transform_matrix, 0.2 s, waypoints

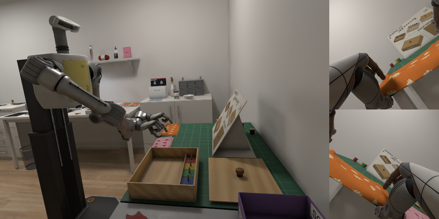R 526 218 3, 71 -1 -71, 71 -1 71, 29, tips 13 19 134, 16 82 136, 7 47 80, -11 43 71. L 527 417 2, 71 0 -70, -70 1 -71, 29, tips 13 -19 134, 16 -82 136, 7 -47 80, -11 -44 71. Base. Camera 820 -1007 430, -21 96 -21, 98 20 -8
right matrix: 0.009 0.708 0.706 0.526 1.000 -0.006 -0.007 0.218 -0.001 0.706 -0.708 0.003; gripper: 0.029; thumb: 0.013 0.019 0.134; index: 0.016 0.082 0.136; middle: 0.007 0.047 0.080; ring: -0.011 0.043 0.071
left matrix: -0.007 -0.702 0.712 0.527 -1.000 0.007 -0.003 0.417 -0.003 -0.712 -0.702 0.002; gripper: 0.029; thumb: 0.013 -0.019 0.134; index: 0.016 -0.082 0.136; middle: 0.007 -0.047 0.080; ring: -0.011 -0.044 0.071
base: 0.000 0.000 0.000

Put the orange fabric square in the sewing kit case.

right matrix: 0.009 0.713 0.701 0.525 1.000 -0.009 -0.003 0.218 0.004 0.701 -0.713 0.016; gripper: 0.021; thumb: 0.015 0.026 0.134; index: 0.016 0.076 0.135; middle: 0.006 0.047 0.080; ring: -0.011 0.043 0.072
left matrix: -0.002 -0.711 0.704 0.526 -1.000 0.000 -0.004 0.417 0.003 -0.704 -0.711 0.015; gripper: 0.021; thumb: 0.015 -0.025 0.134; index: 0.016 -0.076 0.135; middle: 0.006 -0.047 0.080; ring: -0.011 -0.044 0.072
